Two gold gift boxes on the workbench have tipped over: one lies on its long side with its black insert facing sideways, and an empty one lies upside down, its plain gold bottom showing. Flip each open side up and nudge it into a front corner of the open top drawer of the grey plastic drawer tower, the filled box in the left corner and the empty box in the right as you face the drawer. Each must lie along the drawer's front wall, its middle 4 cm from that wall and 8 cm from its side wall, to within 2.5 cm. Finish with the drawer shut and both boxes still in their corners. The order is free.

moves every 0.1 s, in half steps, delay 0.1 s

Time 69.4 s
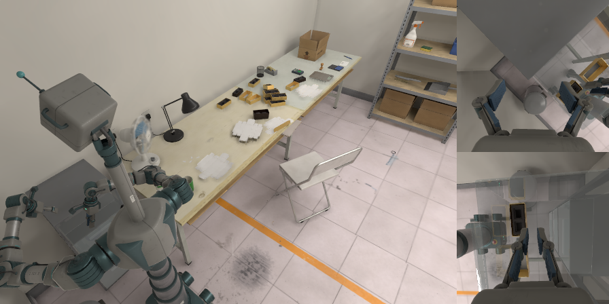C542 R300812462477591466423504564016e385772514 L249787464496591540600500510096e278757369

R579472476500524503493e546514525
R590488467500528503500e552526520
R596498462500530503500
R597506461500530503500
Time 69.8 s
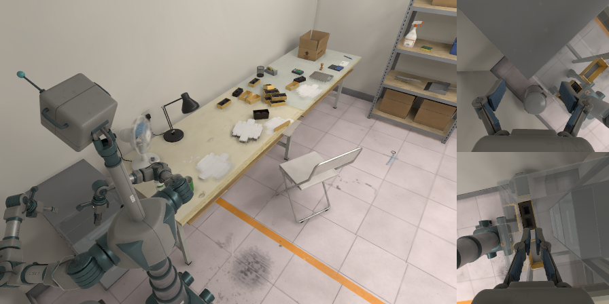C542 R315805458470591471435502576008e395773520 L249787464496591540600500510096e278757369

R597512461500530503491
R592518463500528503500
R583524466500526503500
R564536475499522501500
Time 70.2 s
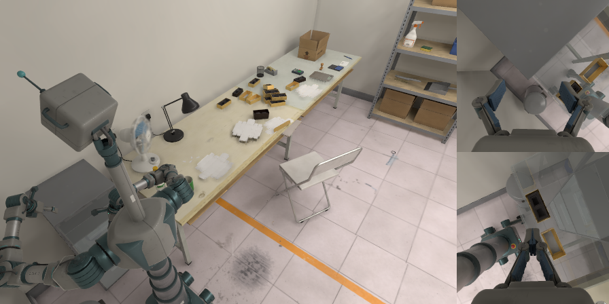C542 R335807450461590479453500588000e404780522 L249787464496591540600500510096e278757369

R543548484500516500500
R524558494500512500500
R510556499500508500500
R506544500500504500500
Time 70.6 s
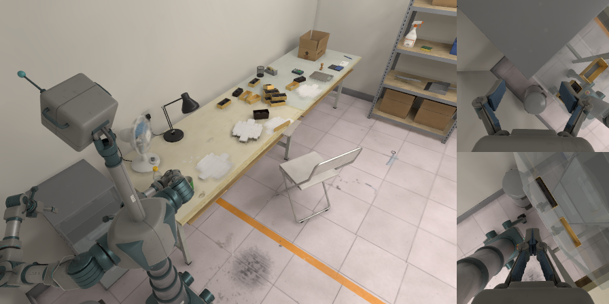C542 R345817446458589484465500594000e411788519 L249787464496591540600500510096e278757369

R504528502501502501500
R504512502
hold
hold
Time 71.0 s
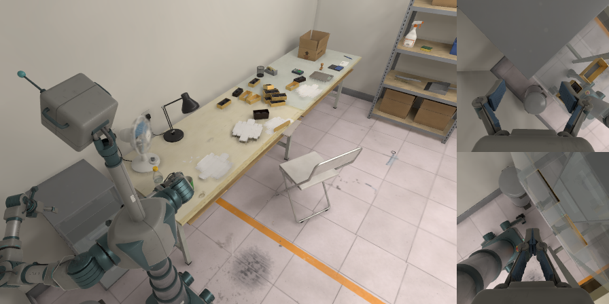C542 R345825446457589486467499594000e415791518 L249787464496591540600500510096e278757369

hold
R497496503
R493496507
R487496512
R481498518
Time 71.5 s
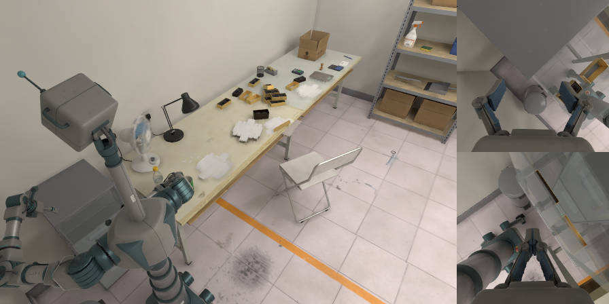C542 R344824447457589486467499594000e415791518 L249787464496591540600500510096e278757369

R469498526
R459496536
R446496545
R438496553
